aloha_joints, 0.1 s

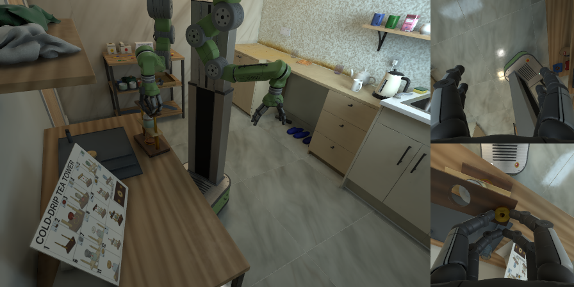R joints -32 -31 70 75 118 150 57, 372 -15 257, 1 0 -100, -5 100 0, 21, tips 18 -18 146, 18 19 146, -18 6 142, -18 -7 142. L joints 96 -56 81 81 50 -134 86, 53 464 237, 0 0 -100, 67 -74 0, 126, tips 18 74 147, 18 -74 147, -18 -74 147, -18 74 147. Torso joints 835. Base. Camera 1074 766 791, -71 -42 -57, -54 84 7
[1.674, -0.982, 1.419, 1.408, 0.868, -2.341, 1.503, 1.00, 0.018, 0.074, 0.147, 0.018, -0.074, 0.147, -0.018, -0.074, 0.147, -0.018, 0.074, 0.147, -0.562, -0.534, 1.216, 1.305, 2.058, 2.620, 1.002, 0.17, 0.018, -0.018, 0.146, 0.018, 0.019, 0.146, -0.018, 0.006, 0.142, -0.018, -0.007, 0.142, 0.835, 0.000, 0.000, 0.000]

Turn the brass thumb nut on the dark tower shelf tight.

[1.674, -0.982, 1.418, 1.408, 0.867, -2.340, 1.503, 1.00, 0.018, 0.074, 0.147, 0.018, -0.074, 0.147, -0.018, -0.074, 0.147, -0.018, 0.074, 0.147, -0.545, -0.554, 1.215, 1.327, 2.048, 2.629, 1.481, 0.05, 0.018, -0.008, 0.142, 0.018, 0.004, 0.140, -0.018, 0.004, 0.141, -0.018, -0.004, 0.141, 0.835, 0.000, 0.000, 0.000]
